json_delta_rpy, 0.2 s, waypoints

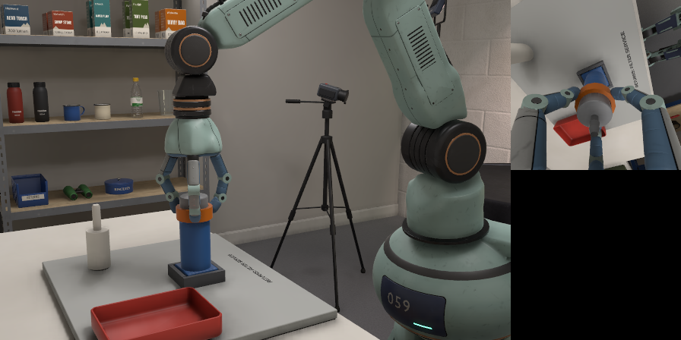R 435 -154 139, -1 0 -100, -45 89 0, 52, tips 0 -34 146, 28 17 146, -30 18 146. Base. Camera 891 564 367, -62 -76 -19, -78 63 0

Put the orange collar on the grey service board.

{"arm": {"position": {"x": 0.2, "y": 0.3, "z": 0.9}, "rotation": {"roll": 0.0, "pitch": 0.0, "yaw": 23.0}, "grip": 0.27, "thumb": {"thumb_x": 0.0, "thumb_y": 30.2, "thumb_z": -13.1}, "index": {"index_x": -34.0, "index_y": -20.1, "index_z": -20.0}, "middle": {"middle_x": 36.7, "middle_y": -22.8, "middle_z": -22.3}}, "base": {"forward": -0.4, "left": 0.1, "turn_left": 0.0}}
